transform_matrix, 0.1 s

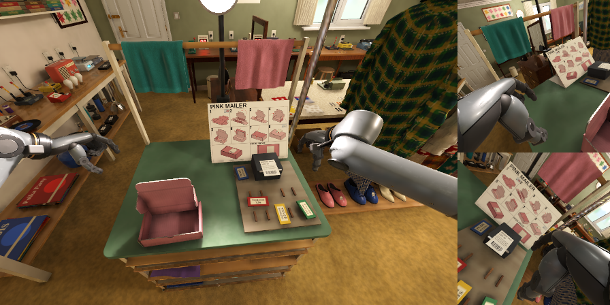R 527 -329 1037, 2 -8 -100, 100 2 2, 53, tips 17 -1 124, 28 93 125, 6 44 75, -13 40 67. L 545 339 1074, 3 -37 -93, -95 26 -14, 40, tips 17 -7 124, 27 -85 125, 6 -44 75, -13 -40 67. Base. Head -6 43. Camera 132 -9 1455, 73 -7 -68, -10 -100 0
right matrix: -0.015 1.000 0.023 0.527 0.997 0.017 -0.081 -0.329 -0.081 0.022 -0.996 1.037; gripper: 0.053; thumb: 0.017 -0.001 0.124; index: 0.028 0.093 0.125; middle: 0.006 0.044 0.075; ring: -0.013 0.040 0.067
left matrix: -0.296 -0.955 0.032 0.545 -0.892 0.264 -0.366 0.339 0.341 -0.136 -0.930 1.074; gripper: 0.040; thumb: 0.017 -0.007 0.124; index: 0.027 -0.085 0.125; middle: 0.006 -0.044 0.075; ring: -0.013 -0.040 0.067
base: 0.000 0.000 0.000
head: -0.099 0.750

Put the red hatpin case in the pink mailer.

right matrix: 0.069 0.996 0.050 0.517 0.987 -0.060 -0.151 -0.273 -0.148 0.060 -0.987 1.006; gripper: 0.050; thumb: 0.017 0.002 0.124; index: 0.027 0.091 0.125; ring: -0.013 0.040 0.068
left matrix: -0.296 -0.955 0.031 0.546 -0.892 0.264 -0.367 0.339 0.342 -0.136 -0.930 1.073; thumb: 0.017 -0.008 0.124; index: 0.027 -0.086 0.125; ring: -0.013 -0.040 0.066
head: -0.097 0.750
